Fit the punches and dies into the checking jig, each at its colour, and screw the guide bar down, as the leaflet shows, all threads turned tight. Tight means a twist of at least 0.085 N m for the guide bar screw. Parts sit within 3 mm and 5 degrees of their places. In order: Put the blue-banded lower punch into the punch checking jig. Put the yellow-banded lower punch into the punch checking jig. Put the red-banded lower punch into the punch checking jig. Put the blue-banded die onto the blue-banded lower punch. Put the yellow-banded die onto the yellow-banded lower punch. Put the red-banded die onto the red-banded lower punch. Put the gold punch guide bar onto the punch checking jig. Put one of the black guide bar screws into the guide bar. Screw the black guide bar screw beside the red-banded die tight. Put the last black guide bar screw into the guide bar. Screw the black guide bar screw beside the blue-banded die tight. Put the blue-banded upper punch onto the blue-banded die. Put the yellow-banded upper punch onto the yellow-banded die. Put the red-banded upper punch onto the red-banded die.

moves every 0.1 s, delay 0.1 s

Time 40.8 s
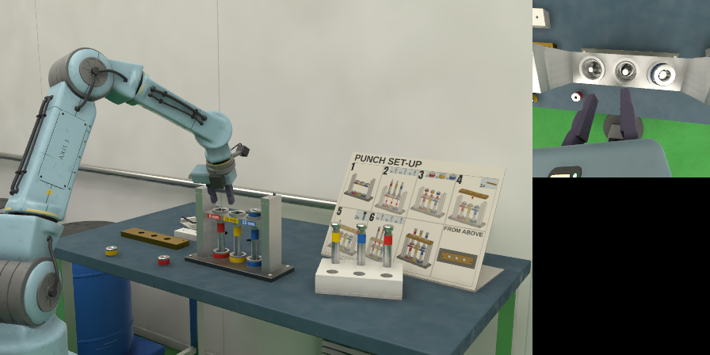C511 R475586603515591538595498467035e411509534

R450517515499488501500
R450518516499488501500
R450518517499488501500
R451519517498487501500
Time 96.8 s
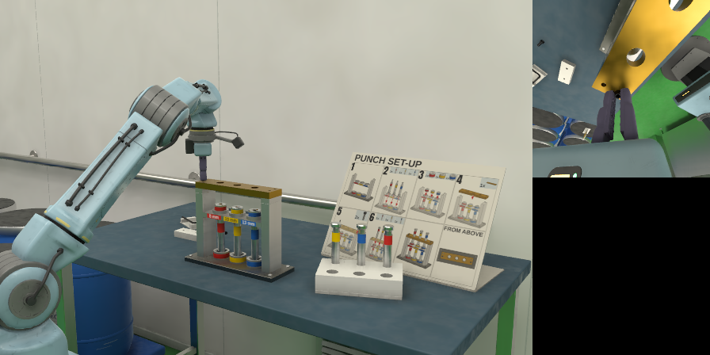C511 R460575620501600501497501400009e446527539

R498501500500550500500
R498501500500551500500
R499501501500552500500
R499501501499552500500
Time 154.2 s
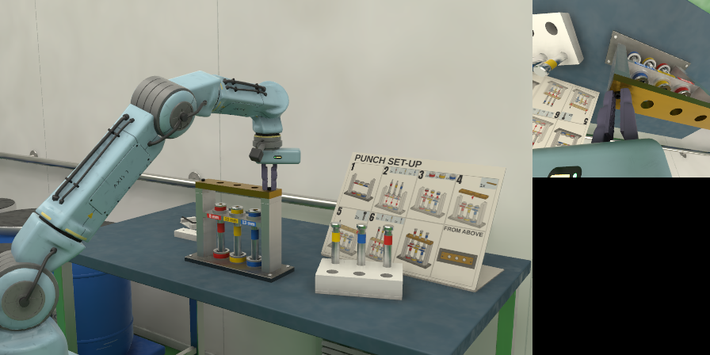C511 R502575590501600501401501515008e453523524

R501500501499552500500
R501500501499553500500
R502500501500554500500
R502500500500554500500
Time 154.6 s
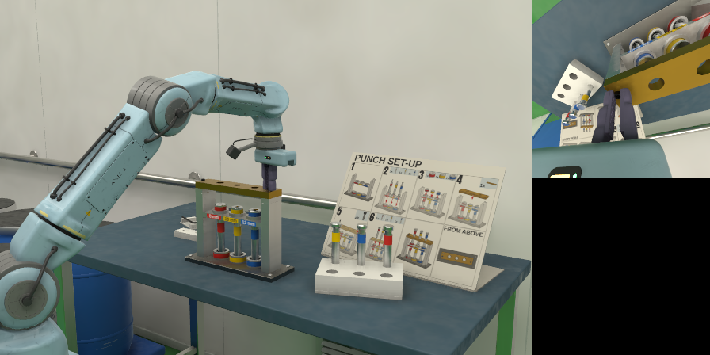C511 R502575591501600500441500581008e450522527

R502500500500555500500
R502500500500554500500
R502500499500554500500e497501505
R502500499500554500500
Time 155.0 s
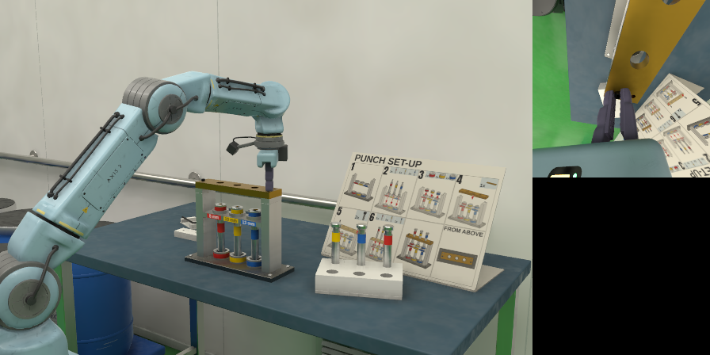C511 R503575591502600500528499596008e447522531

R502500499500554501500
R501500498500554501500
R501500498500554500500
R501500498500554500500
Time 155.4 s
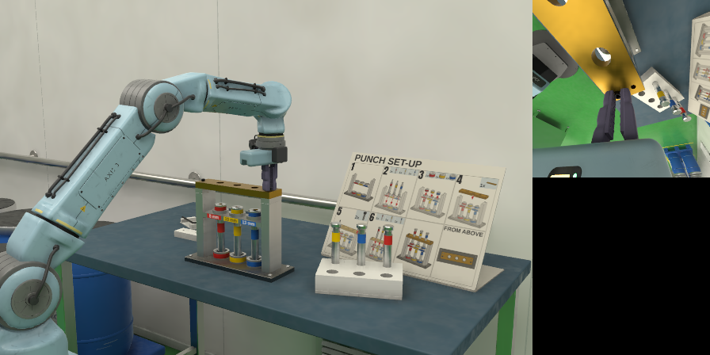C511 R504575591501600500589499546008e444522534

R500500498500554500500
R500500498500554500500
R500500498500554500500e494499505
R499500498500553500500
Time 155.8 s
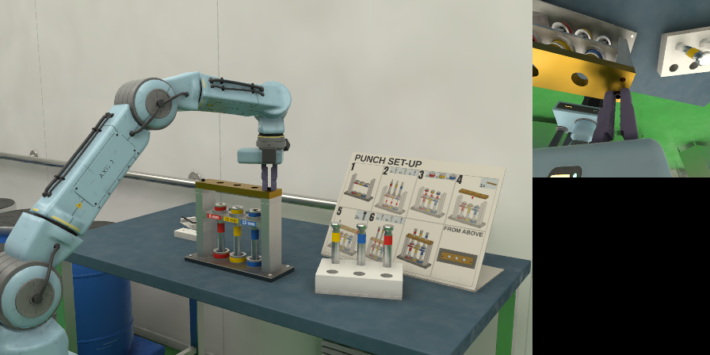C511 R504575590501600500597499477008e442522536

R499500499500554500500
R499500499500547500500
R499500499500527500500
R500500500500509500500
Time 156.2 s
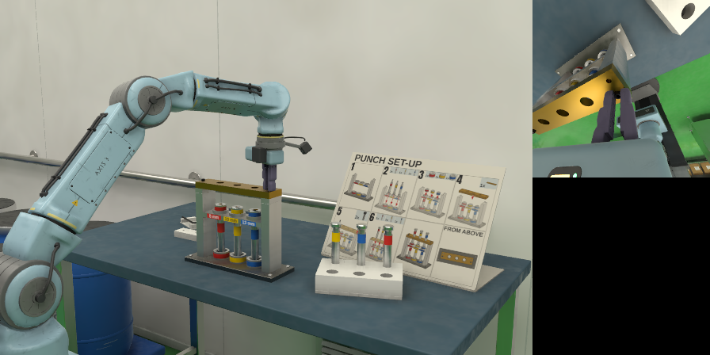C511 R503575589501600501550500413008e438522539

hold
hold
R500500500500499500510
hold
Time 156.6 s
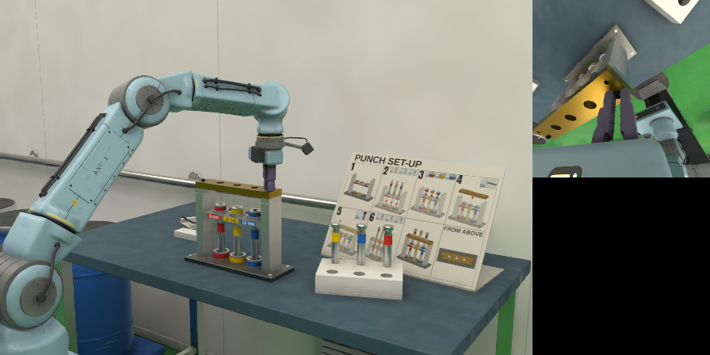C511 R503575589501600501547500412008e438522539

hold
hold
R501500500500494500500
R502499500500473500500
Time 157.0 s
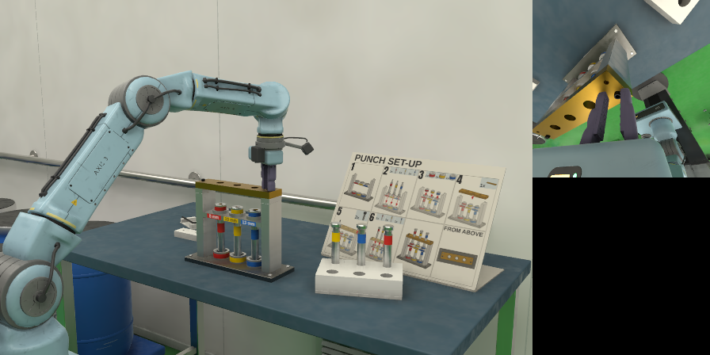C511 R503575589501600501547500412019e438522539

R504498499500455500500
R504498500500447499500
R502499503500446500500
R501500504500446500500
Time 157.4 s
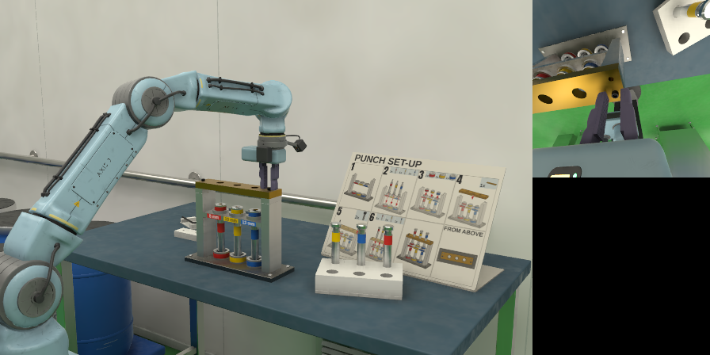C511 R504575589501600500587499451019e441522537

R501501503500447500500e511502492
R500500503500446500500
R499500504500447500500
R498500504500446500500
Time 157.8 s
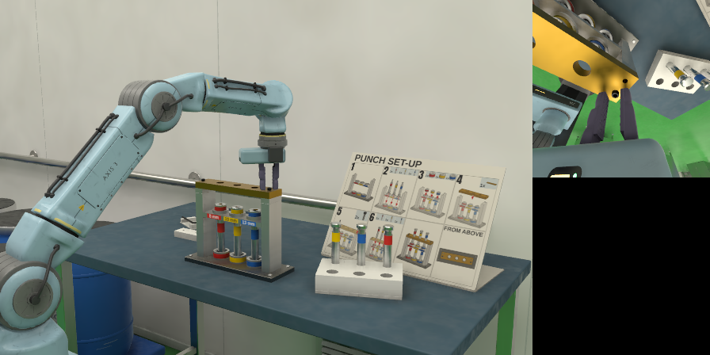C511 R505575591501600501592499540019e446523533

R497500503500446500500
R497501502499447500500
R496501502499447500500
R496500501500447500500
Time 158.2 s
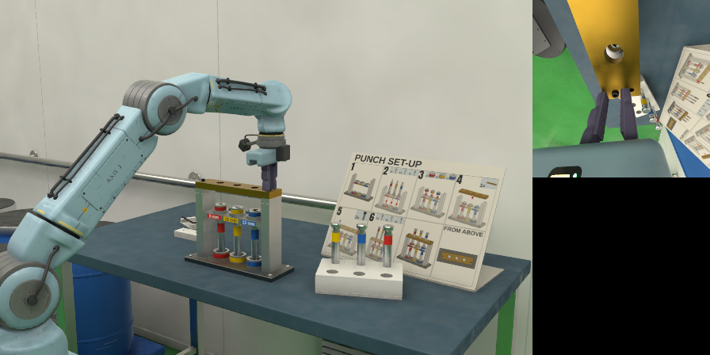C511 R504575592501600500544499590019e447523532

R496500499500446500500
R496500499500446500500
R497500499500447500500e507499490
R497500498500446500500
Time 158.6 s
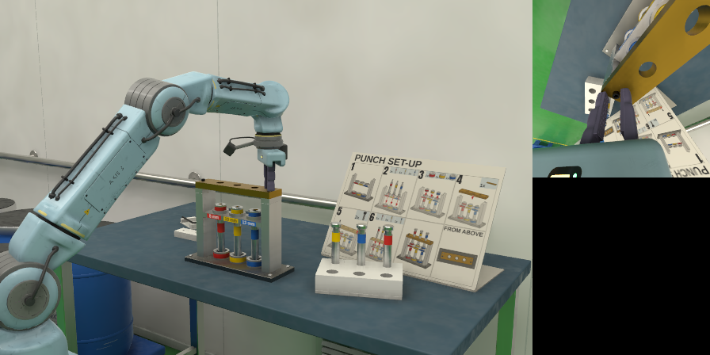C511 R502575592501600500456500590019e450523528

R498500497500446500500
R497500497500446500500
R498500496500447500500
R499500496500448500500
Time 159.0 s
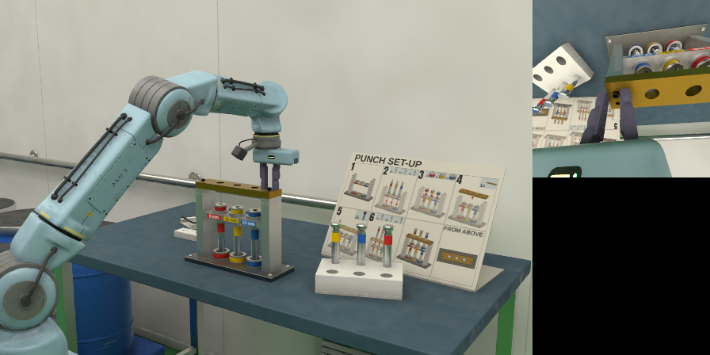C511 R501575591501600500408501540019e452522525

R500500497500449500500
R501500497500448500500
R501500497500448500500
R502500497500449500500e509503491
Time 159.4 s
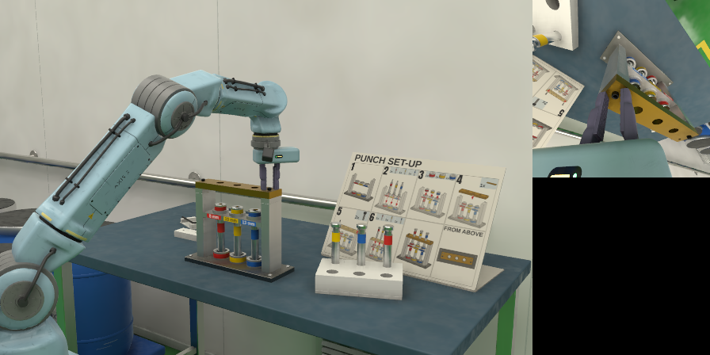C511 R501575589501600500411501454019e454523522

R503500497500449500500
R504500497500449500500
R503500499500450500500
R503500500500455500500
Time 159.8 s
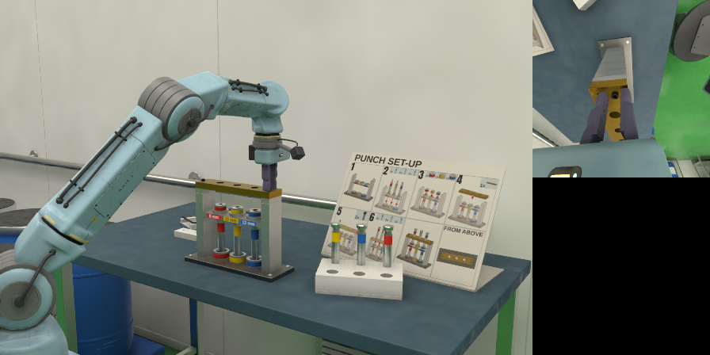C511 R502575588502600500459500409019e457524519

R502500502500473501500
R501500503500492501482
hold
hold
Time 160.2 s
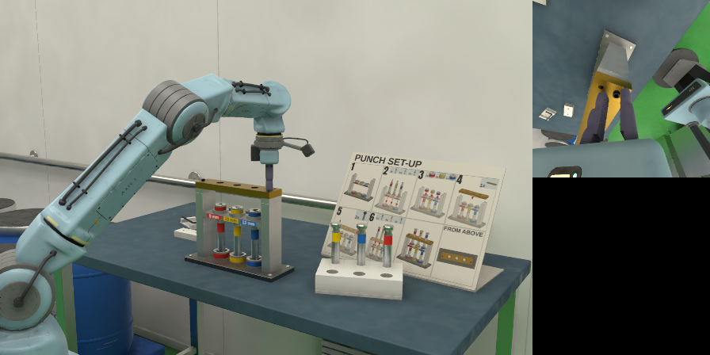C511 R503575589501600500500500400018e459525520

hold
hold
hold
R500500500500505500500
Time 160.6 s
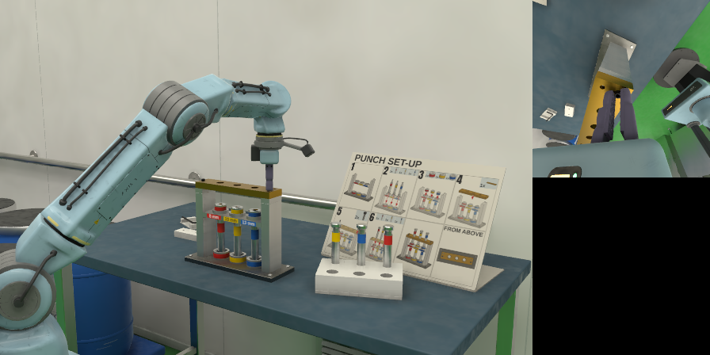C511 R503575589501600500500500400009e459526520

R499500500500523500500
R498500500500542500500
R498500500500550500500e495497502
R498500500500551499500
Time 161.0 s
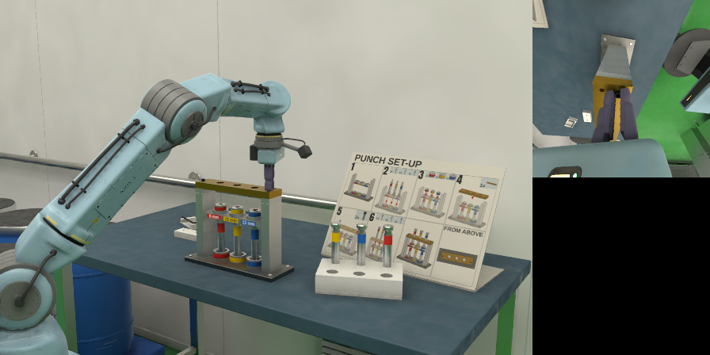C511 R502575589501600500467501406009e458525520

R499500501500551500500
R499501501500551500500
R499501501499551500500
R500501501499552500500
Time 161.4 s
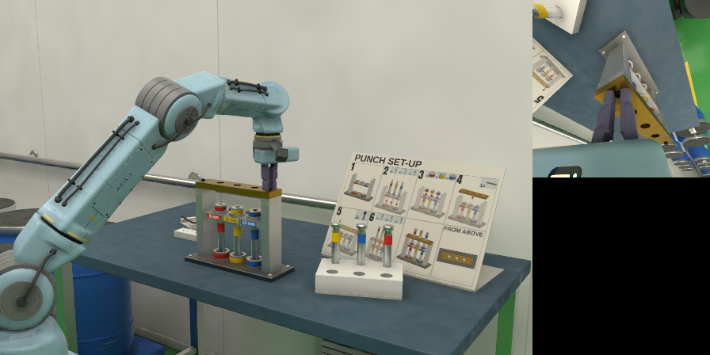C511 R502575590501600501411501455009e455523522

R500501502500553500500e496500505
R500501501500551500500
R501501501500551500500
R501501501499552501500
